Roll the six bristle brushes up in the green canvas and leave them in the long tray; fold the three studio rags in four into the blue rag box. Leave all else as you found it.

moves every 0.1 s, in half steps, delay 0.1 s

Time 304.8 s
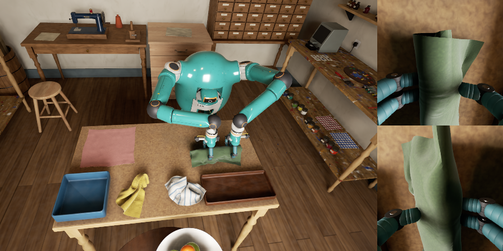C543 R542737446500600499489501599048t500467631i512532632m488532632e471681470 L575737451500600500512500401045t500532630i512470632m488469632e628643490

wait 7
R500498500 L498498500
R500496500e501502496 Le500502500
Re501508492 L500496500e504506499
Re499518490 Le510514499
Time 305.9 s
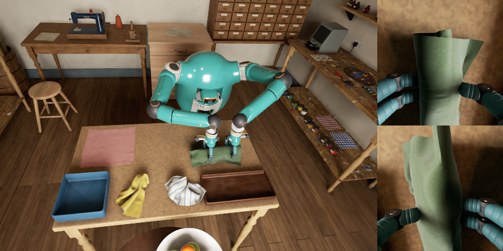C543 R542737446500600500489500599048t500467631i512532632m488532632e471681469 L575737451500600500511500401045t500532630i512470632m488469632e628643490

Re500522488 L500496498e510516499
R500498500e500524488 Le510520499
R500500500e502522488 L500498500e510520501
R500498500e501518492 L500498500e508518501
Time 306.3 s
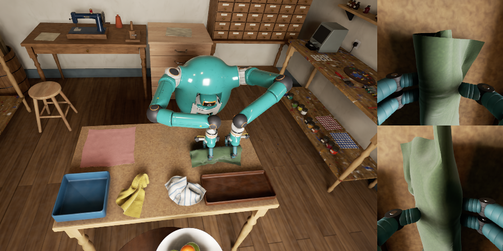C543 R542737446500600500489500599048t500467631i512532632m488532632e470687466 L575737451500600500512500401045t500532630i512470632m488469632e631648490

R500502502e503516494 L500502500e504516501
R500500500
Lt500495498i500503498m500503498
hold
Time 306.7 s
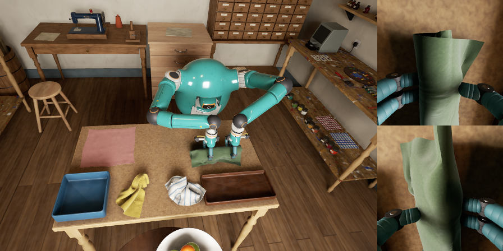C543 R542737446500600499489501599048t500467631i512532632m488532632e470689466 L575737451500600499512499401045t500532630i512470631m488469632e632650491

hold
Lt500492498i500506498m500506498
hold
hold
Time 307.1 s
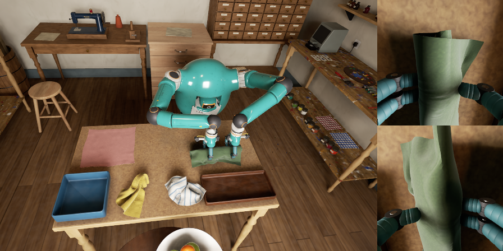C543 R542737446500600500489500599048t500467631i512532632m488532632e470689466 L575737451500600500512500401043t500531630i512471630m488470631e632650490

Rt500506498i500495497m500495497 Lm500504499
R504500499t500506498i500494497m500494497 L504500499t500502501i500499501m500500501
R513498496t500501500i500499499m500499499 L513498496
R513498496t500500501i500499500m500499500 L515498496
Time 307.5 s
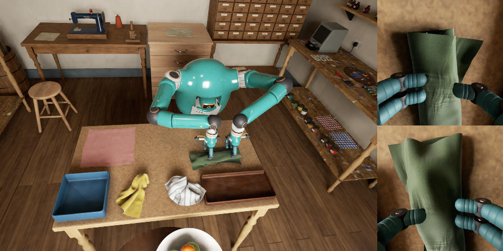C543 R543737446500600500489500599033t500475628i512525629m488525629e471689466 L575737450500600500512500401033t500525629i512475629m488475630e632650491

R506500499500498502500t500498501i500501501m500501501 Li500499501
Rt500498501
R500500500500500500500
R500500500
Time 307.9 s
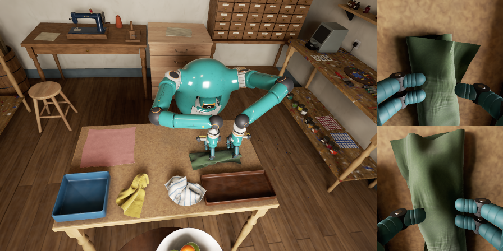C543 R544737445499600499488500599036t500473629i512526630m488526630e473689465 L577736450500600500512500401036t500527629i512474631m488474630e633650491

R506498497 L508498497
R521494493498500500500 L523494491496500499500
R534492488494500499500 L534492486
R538492487 L536492485496500499500
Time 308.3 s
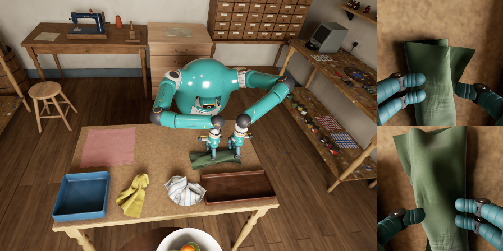C543 R548736444500600498488502599037t500473629i512526630m488526630e476688465 L581735448500600498511498401036t500527629i512474631m488474630e636650492

R534492484496500499500 L534494484496500499500
R528494484496500499500 L528494484494500499500
R524494483494500497500 L525494481
R519496480 L521496480496500498500
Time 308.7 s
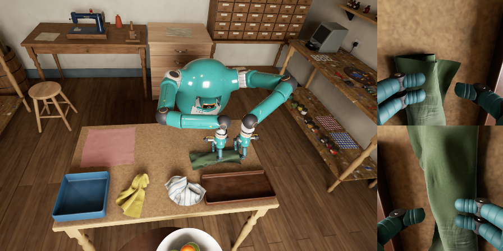C543 R555735440500600495488505599037t500473629i512526630m488526630e483687464 L587734444500600495512495401036t500527629i512474631m488474630e640650494

R517496478496500499500 L517496478496500498500
R515496476494500499500 L515496476494500499500
R517496474494500499500 L515496474
R516496472494500499500 L516498472496500499500
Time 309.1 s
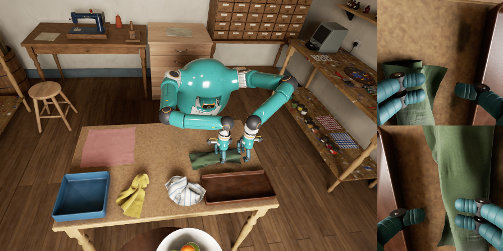C543 R557734436501600492488508599037t500473629i512526630m488526630e486686464 L590733440501600492511492401036t500527629i512474631m488474630e640651494

R514498472 L514498472494500499500
R512498471496500499500 L512498471494500499500
R510498469494500499500 L510498471494500499500
R508498471494500499500 L508500473
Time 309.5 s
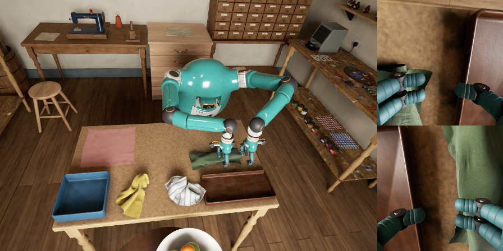C543 R560733429501599489489511599037t500473629i512526630m488526630e490685464 L593733434501599488511488401036t500527629i512474631m488474630e640652494

R506500472494502499500 L506500472496500499500
R506500471494500499500 L504500470494500499500
R506500472496500498500 L504500470494500499500
R504500472496500498500 L504500472496500499500
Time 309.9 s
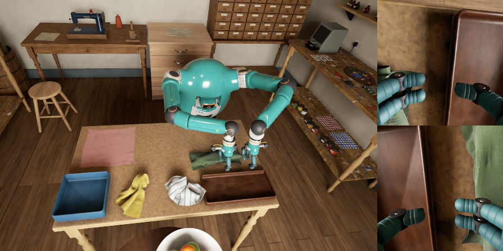C543 R562733423501599485489515598037t500473629i512526630m488526630e493685464 L594732427502599485511485402036t500527629i512474631m488474630e639653492

R504500470494500499500 L504500472496500499500e485500492
R504500470 L504500470494500499500
R504500470496500499500 L504500470
R504500470494500499500 L504504472496500499500
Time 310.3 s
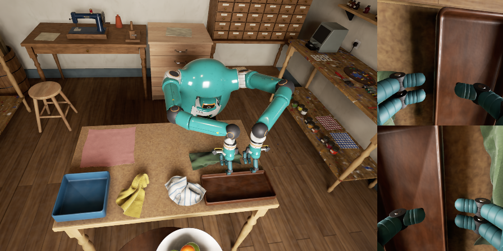C543 R562733416502598482489518598037t500473629i512526630m488526630e496684464 L595732421502598482511482402036t500527629i512474631m488474630e636654490

R504500472 L504502472496500499500
R503500474496500499500 L504500472496500499500
R503502474496500499500 L503502474496500499500
R503502474496500499500 L503502476496500499500
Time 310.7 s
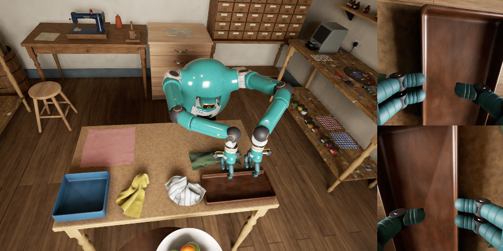C543 R563733411502598479489521597037t500473629i512526630m488526630e500684465 L596733415502598479511479403036t500527629i512474631m488474630e634657488

R503502476496500499500 L503502478496500499500
R505502478 L503502478
R505504480496500499500 L503506478498500500500
R503506478 L503508480496500499500
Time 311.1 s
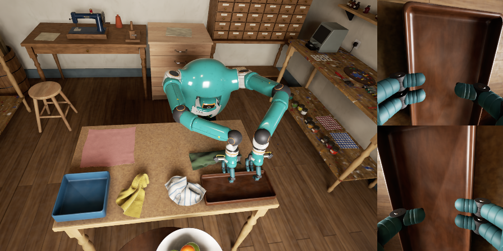C543 R563734405502597477489523597037t500473629i512526630m488526630e503684465 L596733410503597477511477403036t500527629i512474631m488474630e631659487

R503510480498500500500 L503510480
R503510480 L503510480
R502512482498500500500 L502512482498500500500
R502510484496500499500 L502512484
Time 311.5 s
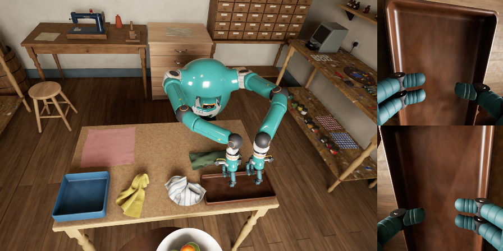C543 R564736401502597476489524596037t500473629i512526630m488526630e507684466 L597735405503597476511476404036t500527629i512474631m488474630e629662485

R502510486 L502510486498500500500
R502508488 L501508490
R503504492 L503506492
hold
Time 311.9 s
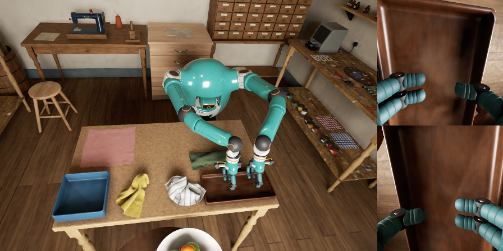C543 R564738398502597475489526596037t500473629i512526630m488526630e510685467 L597737403503597475511475404036t500527629i512474631m488474630e627664483

hold
R500502500
hold
hold
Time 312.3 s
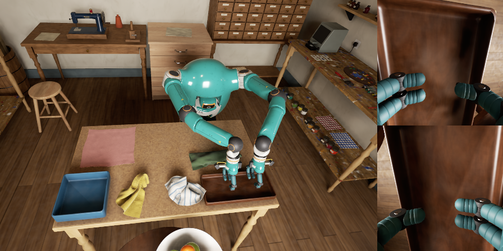C543 R564738398502597474489526596037t500473629i512526630m488526630e511685467 L597738402503597475511474404036t500527629i512474631m488474630e627665483

R500500500
L500498500
L500496498
hold
hold
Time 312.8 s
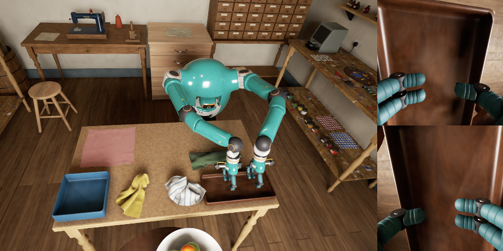C543 R564738398502597474489526596037t500473629i512526630m488526630e511685467 L597737402503597475511474404036t500527629i512474631m488474630e627665483

hold
R497490510502500500500 L495492509502500500500
R491480519504500501500 L491482521504500501500
R486472526506500501500 L488472529504500501500
R486470532506500501500e463482491 L486468530506500501500
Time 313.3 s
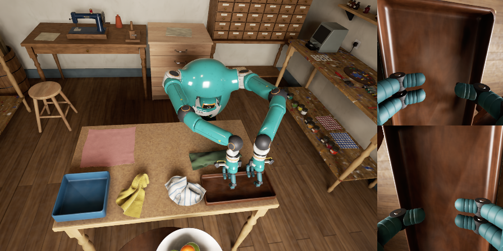C543 R564736400502597476489525596037t500473629i512526630m488526630e509684467 L596735404503597476511476404036t500527629i512474631m488474630e628663484

R483472536506500501500 L486472532508500501500
R483478536508500501500i500501500m500501500 L483478534508500501500t500501500m500499500
R481484538510500501500 L483482538508500501500
R480488542508500501500t500499500m500502500 L480486542508500501500t500502500i500499500m500498500
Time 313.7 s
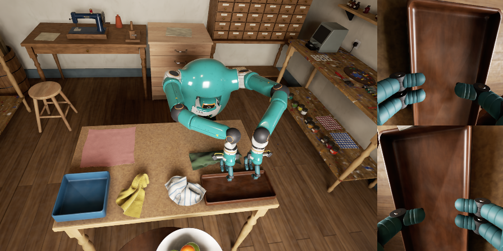C543 R560730407502598480489520597037t500473629i512526630m488526630e500682465 L593729412502598481511480403036t500527629i512474631m488474630e630658486

R476490545508500501500i500501500 L476488545508500501500
R473492549510500501500t500498500i500502500m500502500 L473490549508500501500t500502500i500498500m500498500
R471492553510500501500 L471490551510500501500e502476512
R471492555510500501500t500498500i500502500 L471492555510500501500t500502500i500498500m500498500
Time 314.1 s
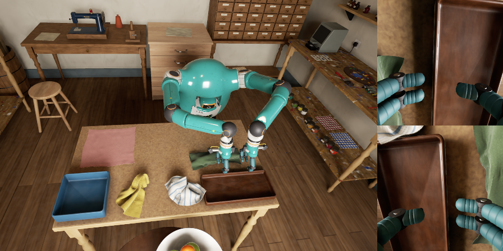C543 R556728417501599486489514598039t500472629i512527630m488528630e491682464 L589727422502599486511486402039t500529629i512473631m488472630e632654489

R469494554510500501500m500501500 L471492555510500501500
R471494553510500501500t500498500i500502500m500502500 L471494553510500501500t500502500i500498500m500498500
R471494551510500501500e459496503 L471494551510500501500m500499500
R471496549510500501500t500498500i500502500m500502500 L471494549508500501500t500502500i500498500m500498500
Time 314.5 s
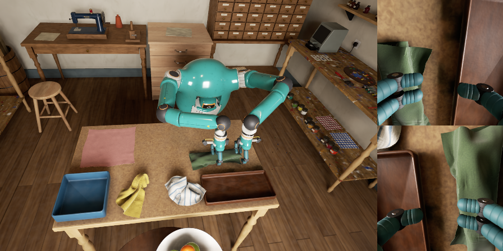C543 R549726429501600492489508599043t500470629i512529630m488529630e482683464 L583725433501600493511493401043t500530629i512471631m488470630e632649491

R474496545508500501500 L474496545508500501500m500499500
R479496540508500501500t500498500i500502500m500502500e473490505 L479496540506500501500t500502500i500498500m500498500
R482498532506500503500 L484498532506502501500
R487498524504500502500 L487498524
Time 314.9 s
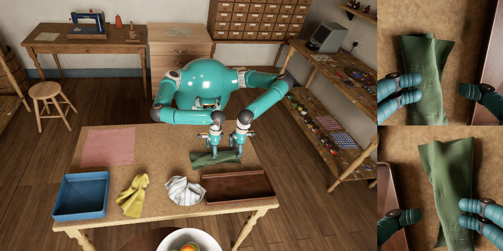C543 R544725440500600498489502599047t500468629i512531630m488531630e473681465 L577724444500600498511498401047t500532629i512469631m488469630e632646492

R494500513504500501500 L492500513504500501500
hold
hold
hold
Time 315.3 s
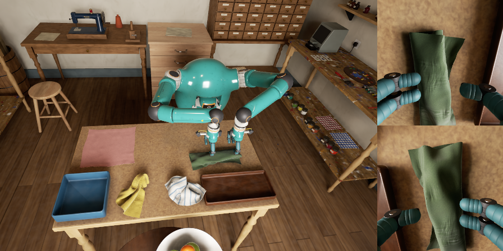C543 R542725443500600500489500599048t500467629i512532630m488532630e473681465 L575724447500600500511500401048t500533629i512468631m488468630e632646492

R494504499t500498503i500503504m500503504 L504504502t500502503i500497504m500497504
R490508501t500497504i500504506m500504506 L505508505t500503504i500495506m500496506
R486510500t500496507i500504507m500505507 L509510507t500504507i500495507m500495507
R486512500t500498504 L511512509t500502504i500497504
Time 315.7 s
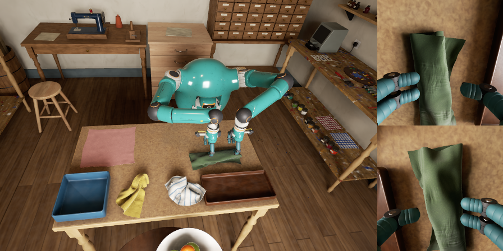C543 R541726443500600500489500599054t500465632i512536635m488536635e471682466 L576725447500600500511500401054t500535632i512464635m488465635e633647493

R484514500t500494507i500504506m500504506 L513514510t500506508i500496506m500496506
R482514502t500497503i500502503m500502503 L513516510t500503504i500498503m500498503
R480516501t500494507i500503506m500503506 L515516510t500506507i500497506m500497506
R480516501t500498503i500502503m500501503 L515514512t500501502i500499503m500498503
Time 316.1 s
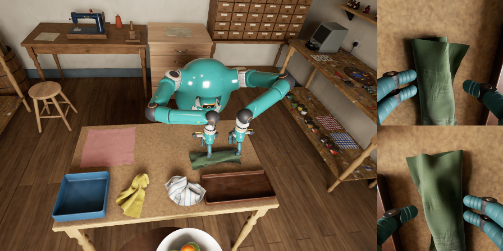C543 R537729443500600500489500599063t500460639i512539641m488540641e467684467 L579728450500600500511500401063t500540640i512460641m488460641e636648493

R480516501t500495505i500506505m500506505 L515514512t500505504i500494505m500494505
R480516501t500500502i500502503m500502503 L513516512t500500502i500498503m500498503
R480514499t500493503i500507503m500507503 L513516510t500507503i500493503m500494503
R482514500t500493501i500507501m500506501 L513514510t500503501i500499501m500499501
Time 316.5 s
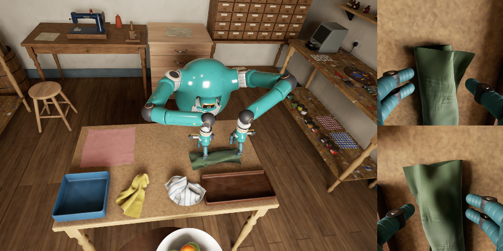C543 R533732443500600500489500599072t500455644i512544645m488545645e463685468 L582731452500600500511500401072t500544644i512455646m488455645e638648494

R484512500t500492501m500506501 L513512510t500508501i500493501m500494501
R486512500t500496500i500503500m500503500 L511512507t500504500i500496500m500496500
R488508500t500495500i500505500m500505500 L507510505t500507500i500493500m500493500
R492506501 L505506505
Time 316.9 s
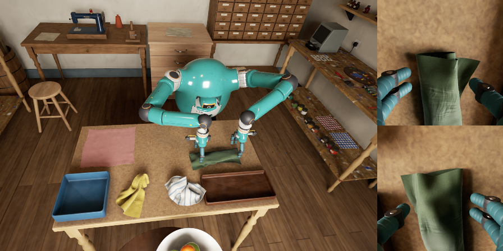C543 R530735443500600500489500599086t500448646i512551646m488551647e459687469 L585734454500600500511500401084t500551645i512450647m488450647e641649495

R496504499
L502502502
Lm500499500
L500500500
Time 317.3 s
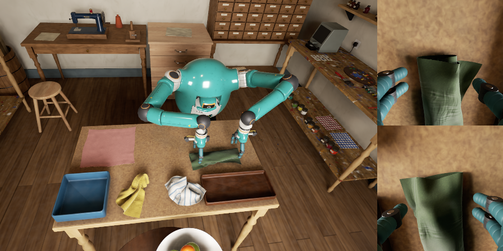C543 R529735443500600500489500599093t500445645i512554647m488554647e459687469 L585735454500600500511500401092t500555645i512446647m488446647e642649496

L500500500
R500508500 L498508500e494496499
R498518500502500500500 L500518500
R496526499 L500524500502500500500
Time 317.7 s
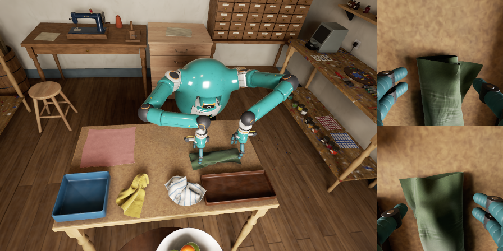C543 R528737443500600501489499599093t500445645i512554647m488554647e459688469 L585737454500600500511500401092t500555645i512446647m488446647e641649495

R498526500 L500528500
R498526500502500500500 L500526500
R498522500 L500522500
R498516500 L500516502
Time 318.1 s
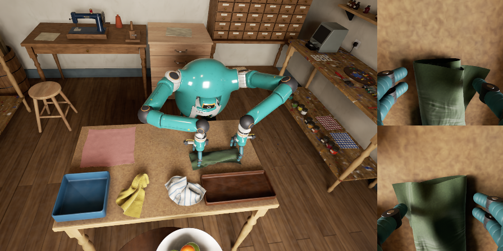C543 R528742443500600502489498599093t500445645i512554647m488554647e459690469 L585741454500600501511501401092t500555645i512446647m488446647e640652494

R500512500 L500512502
R500508500 L500508500
R500506500 L500508498
R500506500
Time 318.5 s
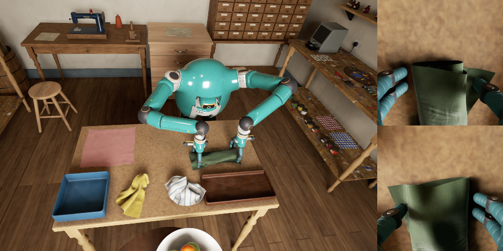C543 R528745443500600502489498599093t500445645i512554647m488554647e458692469 L585744455500600501511501401092t500555645i512446647m488446647e640653493

L500504500
R500502500
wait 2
R500502500
R500504500t500499500i500501500m500501500 L500502500t500502500i500498500m500498500
R500504498 L501502496
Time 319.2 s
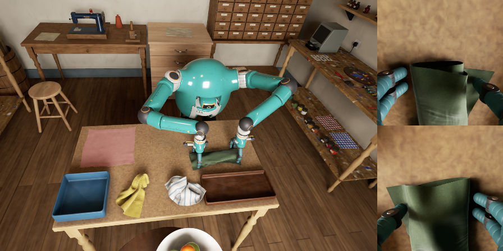C543 R528745443500600501489499599093t500444645i512554647m488554647e458692469 L585745455500600501511501401092t500555645i512446647m488446647e640653493

R501504494t500498500i500502500m500502500e500496500 L501502494502500500500t500503500i500497500m500497500
R501504492e504496499 L501500492
Rt500496500i500502500m500502500e504500499 L501500492t500504500i500497500m500497500
R499504494t500496500 L503502492
